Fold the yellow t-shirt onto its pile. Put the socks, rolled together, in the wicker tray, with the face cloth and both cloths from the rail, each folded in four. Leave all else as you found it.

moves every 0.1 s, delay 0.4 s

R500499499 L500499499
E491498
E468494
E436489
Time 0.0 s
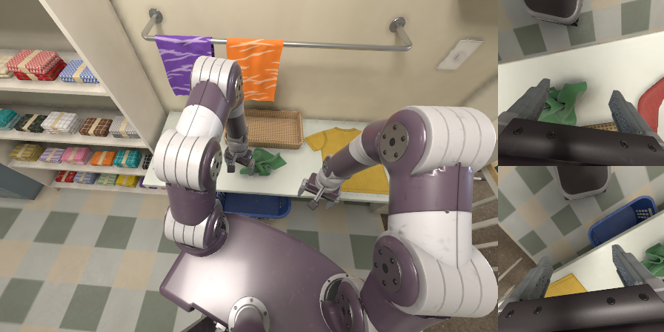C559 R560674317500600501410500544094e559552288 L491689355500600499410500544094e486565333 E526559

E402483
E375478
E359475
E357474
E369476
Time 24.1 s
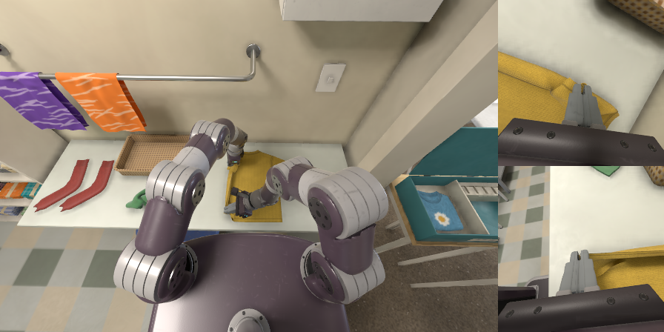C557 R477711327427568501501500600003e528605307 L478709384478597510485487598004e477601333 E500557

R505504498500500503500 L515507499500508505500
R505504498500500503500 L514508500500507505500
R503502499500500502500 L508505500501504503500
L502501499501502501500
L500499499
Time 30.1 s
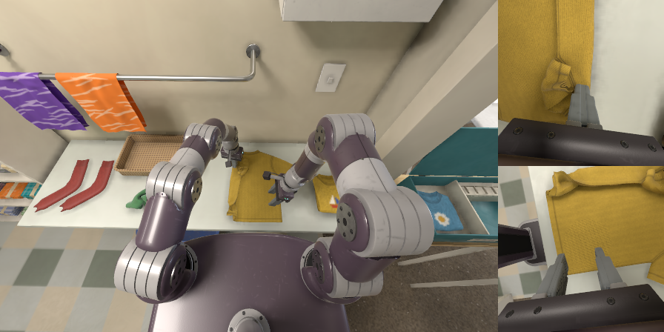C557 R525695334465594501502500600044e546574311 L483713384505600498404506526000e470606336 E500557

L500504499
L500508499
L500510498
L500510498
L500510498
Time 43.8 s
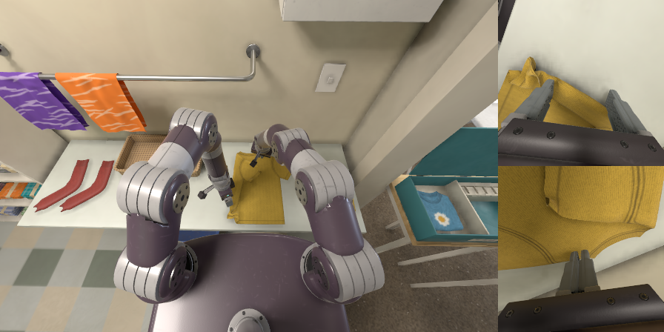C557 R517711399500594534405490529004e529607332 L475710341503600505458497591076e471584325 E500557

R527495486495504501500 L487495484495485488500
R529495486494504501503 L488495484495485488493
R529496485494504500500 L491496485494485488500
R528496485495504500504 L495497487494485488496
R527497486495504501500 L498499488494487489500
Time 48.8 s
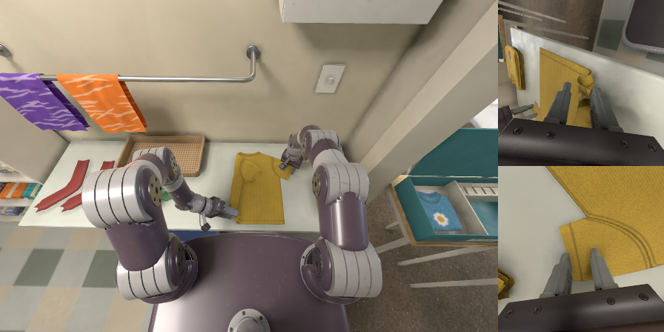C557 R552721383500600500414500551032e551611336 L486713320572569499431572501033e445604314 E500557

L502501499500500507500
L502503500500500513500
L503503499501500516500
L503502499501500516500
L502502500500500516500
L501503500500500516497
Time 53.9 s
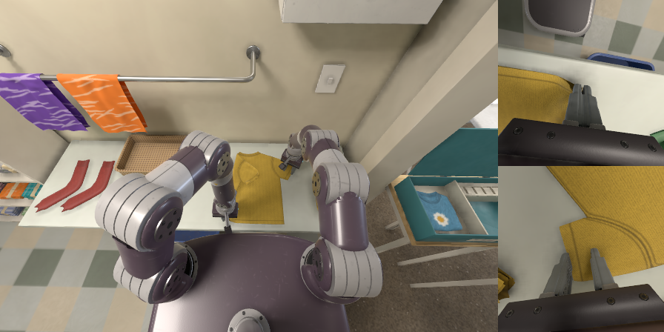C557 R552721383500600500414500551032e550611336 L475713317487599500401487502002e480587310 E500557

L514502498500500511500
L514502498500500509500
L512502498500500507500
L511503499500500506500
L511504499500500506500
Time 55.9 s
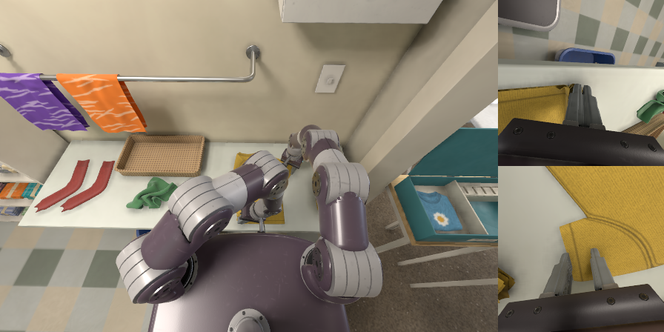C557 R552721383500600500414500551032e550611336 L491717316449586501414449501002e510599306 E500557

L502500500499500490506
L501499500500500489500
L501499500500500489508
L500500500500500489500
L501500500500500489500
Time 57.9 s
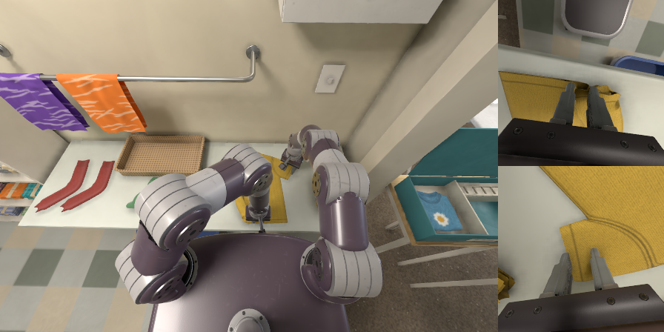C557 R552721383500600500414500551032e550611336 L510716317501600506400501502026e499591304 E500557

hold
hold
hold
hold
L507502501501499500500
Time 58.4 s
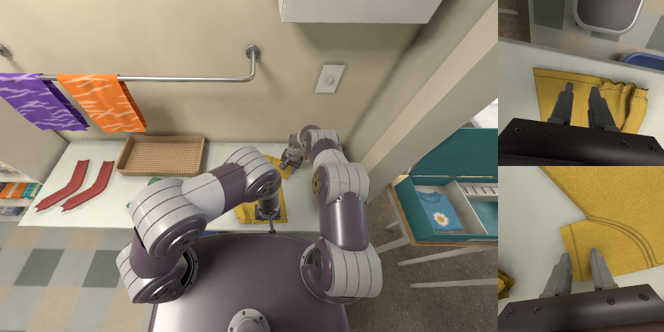C557 R552721383500600500414500551032e550611336 L519710317505599511400505502026e502586299 E500557

L515503502503499500500
L519504502504498501500
L520503502504498501500
L519503503504498501500
L519503503504499501500
L519504502504499500500
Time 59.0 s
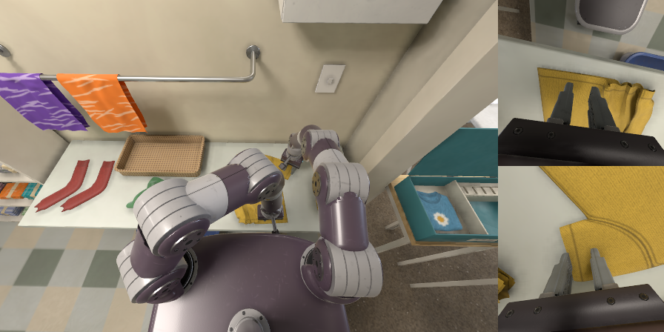C557 R552721383500600500414500551032e550611336 L523711318505599512400505501026e504588298 E500557

L519504502504499500500
L518503503504499501500
L517502503504498501500
L511501501
hold
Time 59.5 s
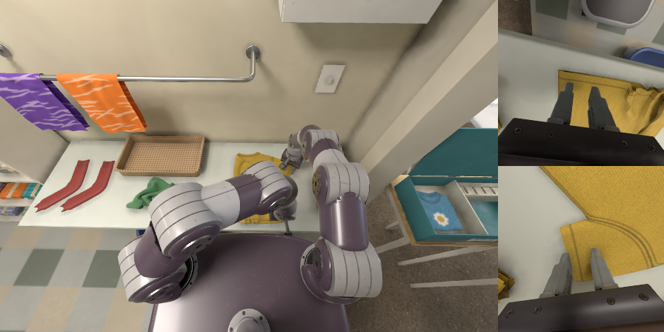C557 R552721383500600500414500551032e550611336 L533714319502598519400502498026e509593294 E500557

hold
hold
L499504501
L498509502
L497510502
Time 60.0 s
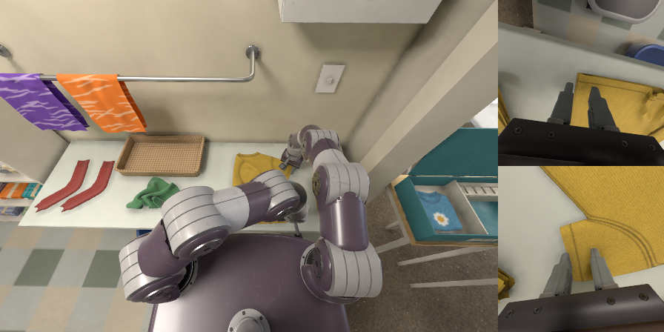C557 R551721383500600500414500551032e550611336 L540715321500597524400501496026e513597292 E500557

L497508502
L498505501
R500502498500500500493 L499503501
R499502499 L499501500
R497502499500500500495 L499500499500500500492
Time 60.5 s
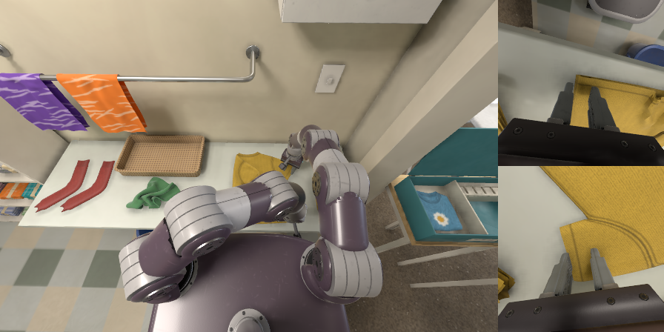C557 R552721383500600500414500551032e550611336 L539718321500597524400501496026e513599293 E500557

R496502500 L498500499
R496502500500500500494 L497500500500500500496
R496502500 L496500500
R496502500500500500496 L495500499500500500495
R496502500 L495500499
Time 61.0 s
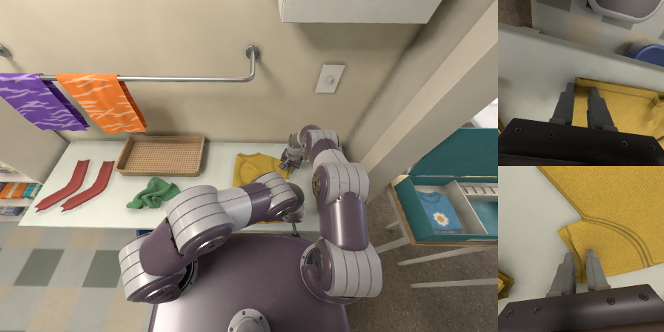C557 R551721384500600500414500551020e550611336 L539720322500597524400501496019e513601294 E500557

R496502500500500500496 L496500499500500500497
R496502500 L497500499
R496502500 L496500499
R496502500
R497502500 L497500500
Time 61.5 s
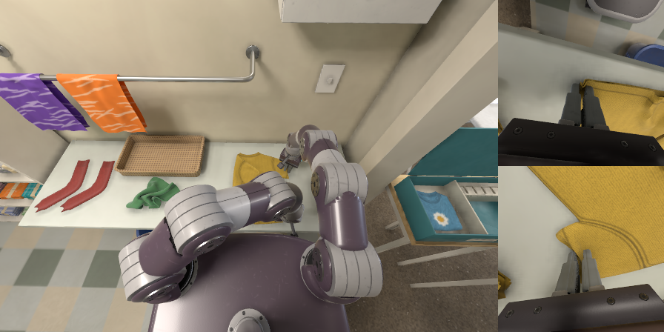C557 R550721384500600500414500551011e549612337 L537720322500597524400501496009e512601294 E500557

hold
hold
hold
R497497498500498499500 L500497500500501496500
R494491498501496498500 L500493499499502493500
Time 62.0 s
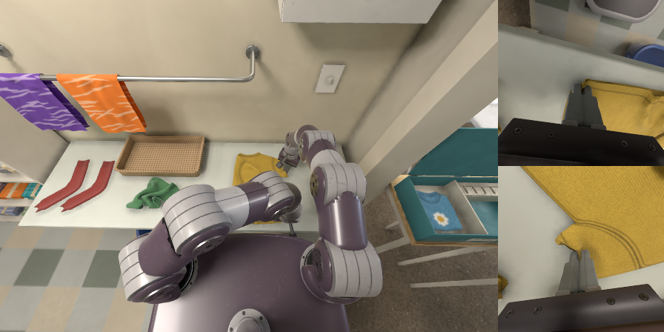C557 R549721385500600500414500551005e548612337 L536720322500597524400501496004e512600294 E500557

R492487499501494497500 L499491499499502492500
R491486499501494497500 L498491499499501492500
R491487499501494498500 L498492499499501491500
R490488499501494498500 L497493499499502492500
R489490499501494497500 L496494499499502492500
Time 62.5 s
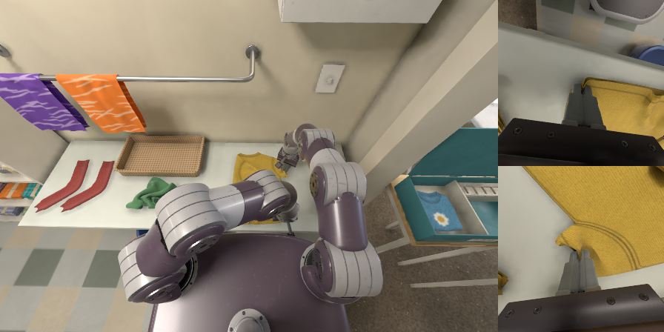C557 R547718384502600501412501547005e547610336 L536718321507597523400507498004e509599293 E500557

R488490499501494497500 L495494499499501492500
R487491499500492497500 L494494499498502491500
R484491499500490496500 L493495498498503490500
R483492499500489496500 L491495498498503490500
R481492499500488496500 L489495500498502490500
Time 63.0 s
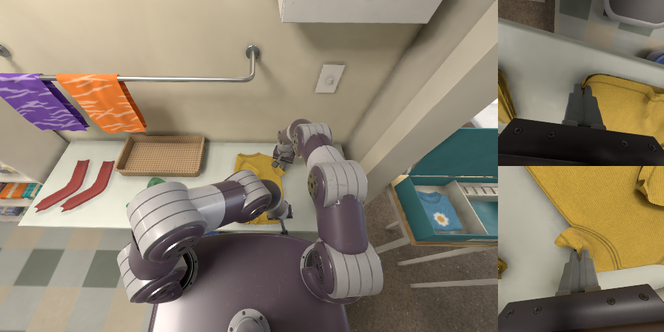C557 R542713384506600503407505537005e543604335 L535715322522595521402522500004e499597292 E500557

R480492500501488496500 L488495501498502489500
R479493499501488496500 L487496500499502489500
R479495499500488496500 L487497500499502490500
R480497499500489495500 L487498499498503490500
R480499499500489495500 L488498499498502491500
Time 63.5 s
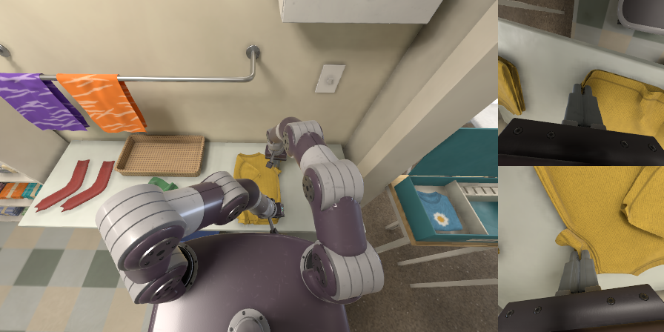C557 R534709384512599505402511519005e536601334 L531712321539591516408539503004e488597291 E500557

R480500499499489496500 L488499499498501491500
R480500499499488496500 L488499499498501492500
R481501499499488495500 L488500499498502492500
R481502499499489495500 L488500500498502492500
R482503499499489495500 L488500500498501492500
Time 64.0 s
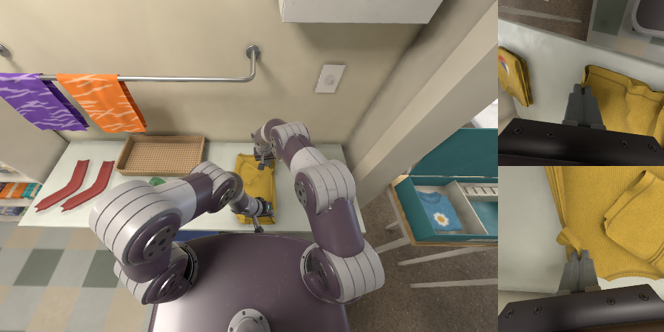C557 R523707384519598509402519498005e527601332 L525711321556582512417556505004e481597297 E500557

R483503499500489496500 L488501499498501492500
R485503499500489496500 L488501498498501492500
R491502499500493497500
L498500500
L501500499500500500500
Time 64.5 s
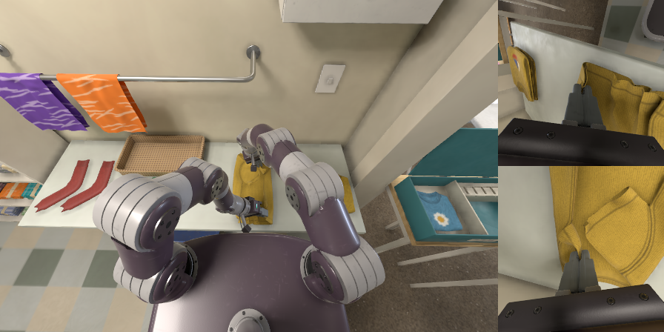C557 R513709384526596511407528477005e519606330 L518711321568573507427568504004e474600303 E500557

hold
hold
L500499500
hold
R497500499499499500500 L499500499
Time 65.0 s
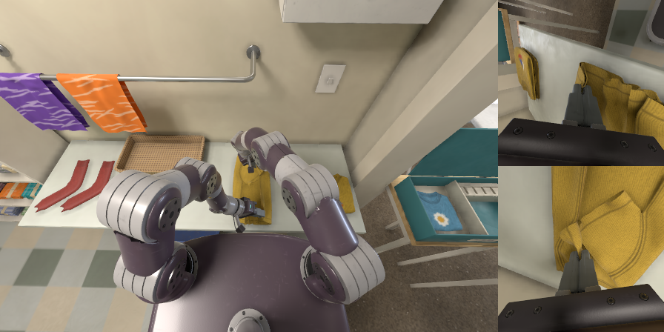C557 R510710384528595514410531469005e516608329 L516711321572569505431572504004e470603305 E500557

R490502499499496499500 L498502499499501499500
R486503499499495498500 L497504499498501498500
R485503500498494497500 L497504499e498506509
R488504499498494497500 L497504499499501499500e499505510
R490505499498494498500 L499503499499501499500e499505511
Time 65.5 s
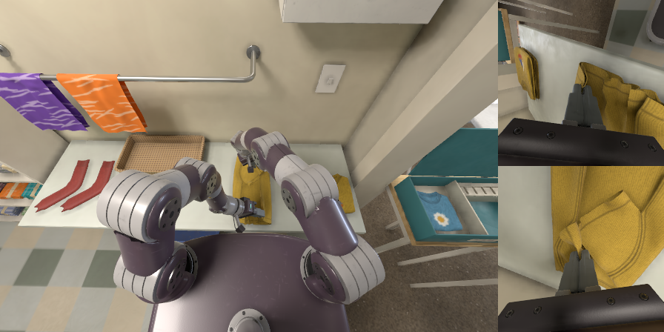C557 R509710384528595513410530468005e515608329 L516712321572569505431572504004e470604306 E500557

R492504499499495499500 L500503499499500499500e500505509
R493504499500497499500e498504499 L501503499e500505506
R494505499501498499500 L501504499
R495505499500498500500 L501504499
R496505498500498500500 L502503500
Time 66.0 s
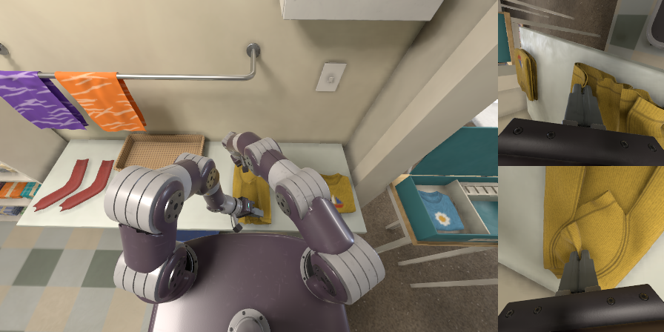C557 R502711384531594513416533458005e511613328 L514712321574567502433574503004e469604310 E500557

R497505499 L503503499
R499504499501499500500 L503502499
hold
hold
R500499499
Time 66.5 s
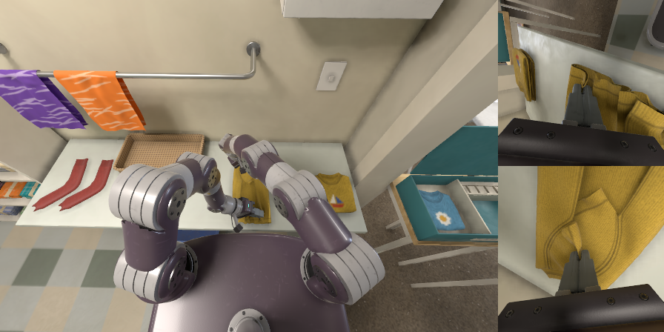C557 R499713384531594514418534454005e509616328 L515713321574567502433574502004e469606311 E500557

hold
R500499498500500503504 L501499499500500500504
R499498498500499507500 L503499499
R498498497500499510509 L504498499500500501505
R497499497500499512500 L504498499500500502500
R497500496500499512517 L503497499500500502505
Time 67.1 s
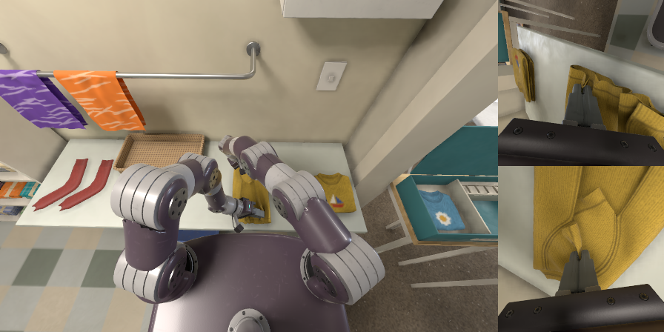C557 R499714384531594515418534454005e509617328 L515714321574567502433574502004e470607311 E500557

R496501496499499511500 L501496499500500502500
R495502495499499510508 L499494499501501502500
R495502495500499510500 L498493499502502503500e501488500
R494500496501499508500 L496490498503503505503
R493499495500500505500 L494487498504504505500
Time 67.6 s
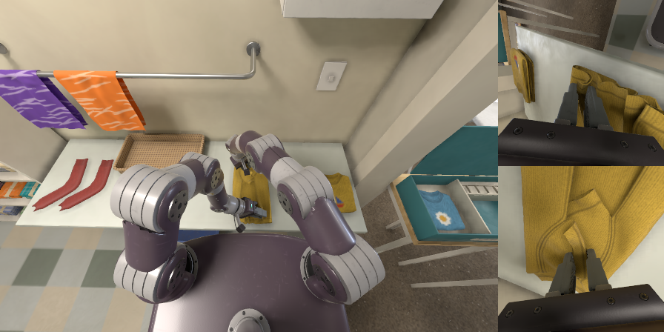C557 R497714383514598516414520453022e513609329 L517713321573569502431573502016e471605311 E500557

R492500494500500503500e499503495 L491487498503504505500e498490496
R489499494501500502500 L490487499503503505500
R488499493 L487489499504505506503
R487499492501500502500 L484492499506509507500
R488499492 L479493499507511507500
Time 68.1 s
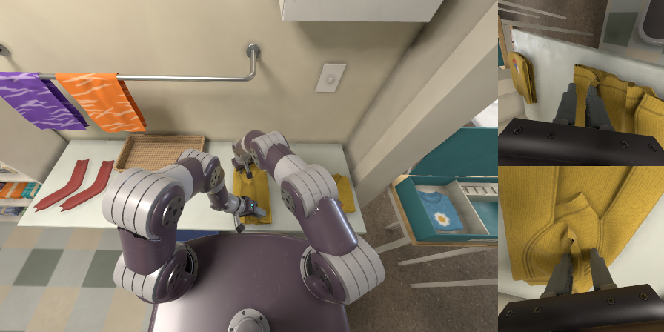C557 R494716381500599516413507452030e515608329 L515711321568573502427568508019e471600309 E500557

R489500492500499502500 L475494499508512507500
R490495492500498502500 L472494499508512507503
R493488491500497501500 L472495499507512508500
R495482490499496500500 L475496499507512508500
R496480489499495499500 L481498499508512508500
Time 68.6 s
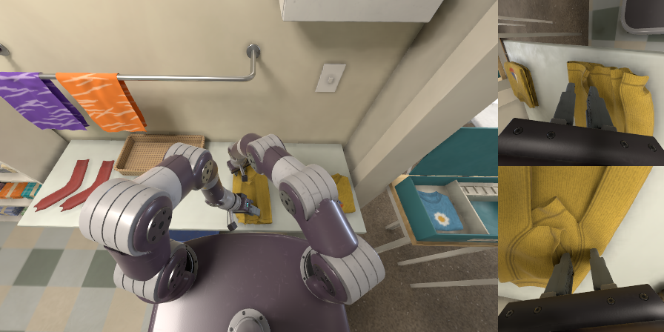C557 R488717378497598517412505452030e512608327 L507706321560580501422558523022e468592307 E500557

R500481488499494499500 L487499498507512508500
R507485486499491499500 L492500498506513507500
R516489484498488500500 L495500498505514506503
R524491482498487500500 L497500497505514506500
R531492479499487500500 L498500497505514506500
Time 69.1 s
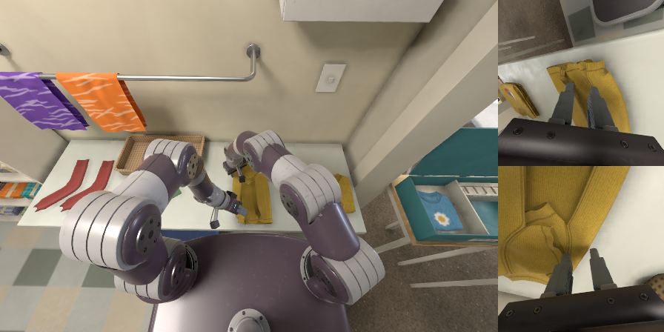C557 R484710373495598516415504447030e511601324 L494704321550587501423543547025e462586305 E500557

R537493477499488500500 L498500497505514506500
R540493476498488500500 L498500497505514506500
R541494475498487499500 L497500497505514506500
R539495474498487499500 L498500497505514505500
R535496473499488499500 L498500497506513505503
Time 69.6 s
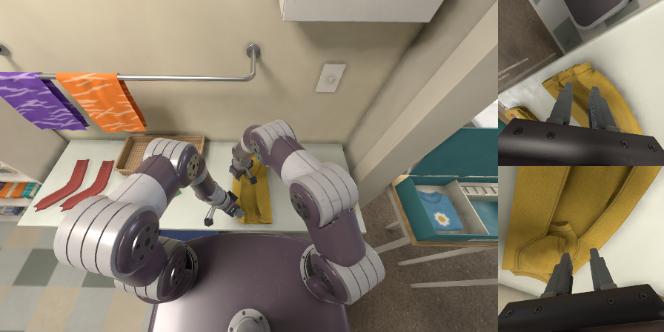C557 R493704365492599514428504430030e516590322 L490704320540592499434530569028e464583304 E500557

R529497472499488500500 L498500497506513506500
R522498472499487500500 L498499497505514506500
R514499478498490499500 L499499498504511504500
R507500489499495499500 L499500499502505502500
hold
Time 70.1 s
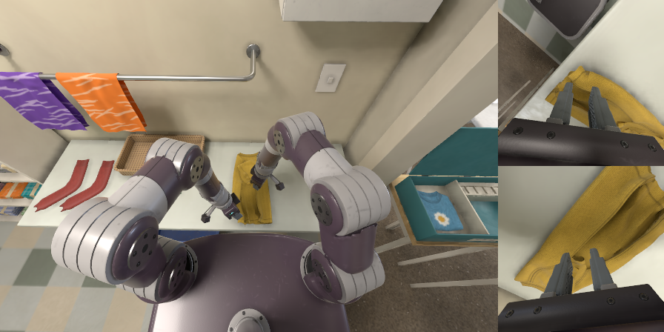C557 R513702352490599510446503416030e528581319 L489704319530595499452516586031e466582302 E500557

hold
hold
R501503488499496499500 L503502498501504502500
R502507478499491499500 L505505498501509505500
R503509474499489499500 L506506498501510506500
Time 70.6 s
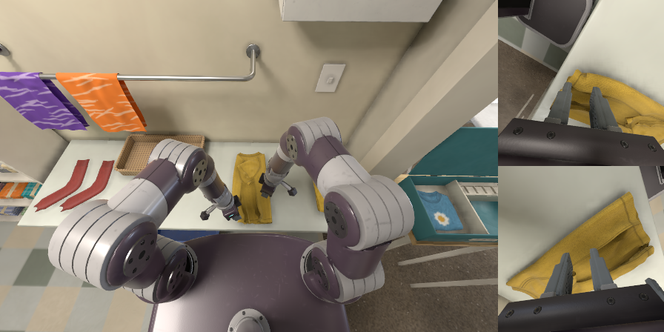C557 R520701344489599508458502409030e533580314 L488704319524597500465509593031e468581301 E500557

R504510474499489498500 L506506499502510506500
R503510474499488498500 L505507499502510506500
R503509475499488498503 L504507499502510506500
R503509475499489498500 L505506498502510506500
R503510474499489499500 L505506498502510506500
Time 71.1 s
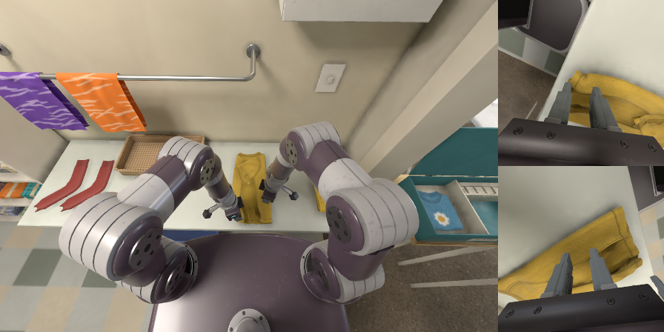C557 R521704337490599505468502405030e533581311 L490706318519598498474506596031e472582303 E500557

R503509474499489499500 L505506499502510506500
R503508476499490498500 L505506499501510506500
R502505484499493499500
L501501499501502501500
hold
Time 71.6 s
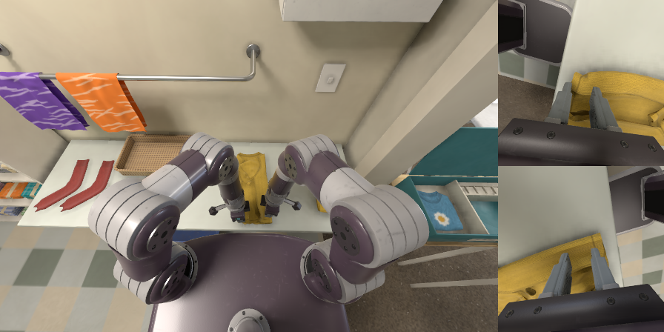C557 R522709324493600502489501401033e533585305 L492710318507600499492501600031e482584307 E500557

hold
R499504502500500499500 L499504500
R499510505 L498510501
R499512506500500498500 L498511501500500501500
R499510505 L498510501
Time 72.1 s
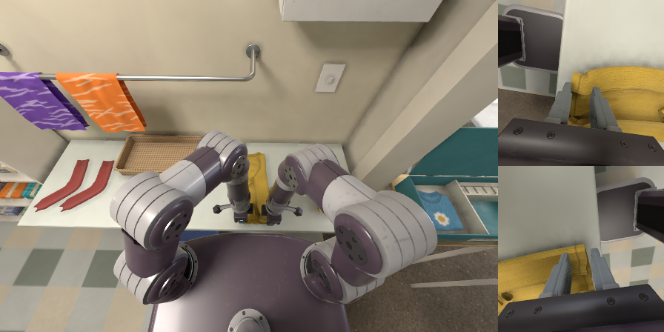C557 R523712318494600500499500400033e532587302 L493712318502600500501500600031e487585309 E500557

R499508503501501498497 L499508500500500501500
R500506501 L499507499
R500505499500500499500 L500505499
R500504499 L500504499
R500503499 L500503499
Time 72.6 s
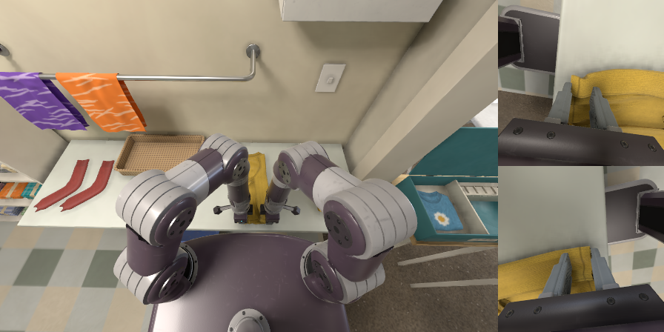C557 R523717320497600500499499400033e530591307 L493716318501600500501500600031e487590310 E500557

R500503500500500500496 L500503499500500500495
R500503501 L500503500
R500503501500500500494 L499503501500500500494
R500503502 L499502503
R500503502500500500494 L500502503499500500494
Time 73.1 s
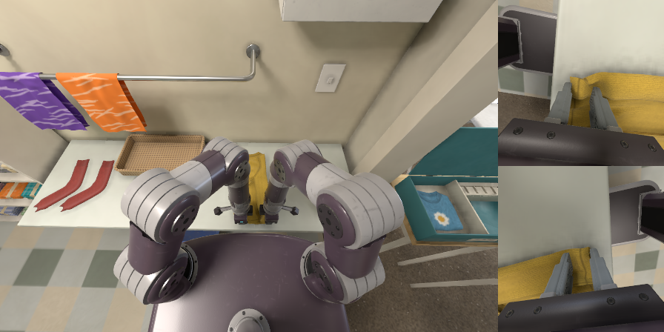C557 R523719321498600500499500400030e528593310 L493719319500600500501500600031e488593311 E500557

R500503503 L500503503
R500503503499500500495 L500503503500500500495
R500503503 L500503504
R501503503500500500497 L500503504500500500495
R501503504500500500500 L499503504
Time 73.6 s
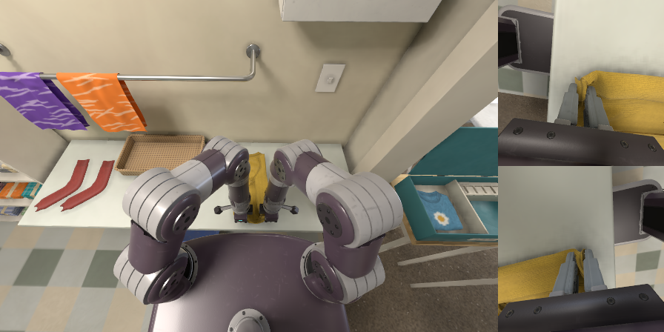C557 R523719322498600501499501400015e528593311 L493719320500600500501500600015e488593313 E500557

R500503504 L499503503
R500503503 L500503503
R500503503 L500503503
hold
hold
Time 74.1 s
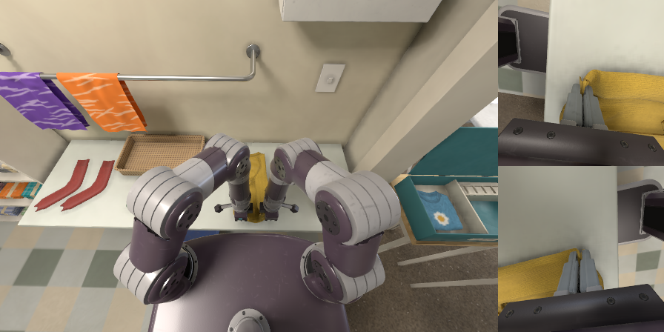C557 R523719324498600501499500400007e528593312 L493719322500600500501500600006e488593315 E500557

hold
hold
R500498500 L497498501500500499500
R500493499500500501500 L494492501500500498500
R500489499500500502500 L493488501500500497500
R500486499500500502500 L493486499
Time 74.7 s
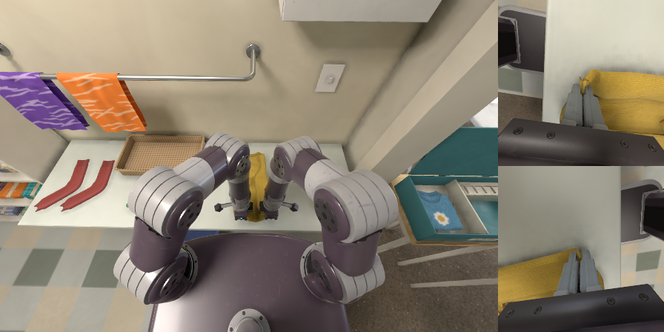C557 R523719325498600500499500400007e528593313 L493719323500600500501500600006e488593315 E500557

R500484498 L494485498500500498500
R500484498500500501500 L495484498499500498500
R500483500500500502500 L494482500499500498500
R500481500499500502500 L494481500499500498500
R500478500 L494479500
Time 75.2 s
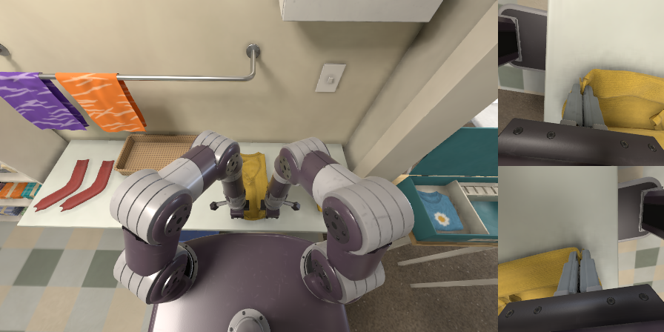C557 R523714324496600500499500400007e531590309 L490714322503600500501499600006e483588312 E500557

R500477500499500501500 L494477501499500499500
R500477501499500501500 L494476502499500499500
R500477502498500501500 L495477502499500499500
R501477503498500501500 L495477503499500499500
R501478503499500501500 L495478503498500499490
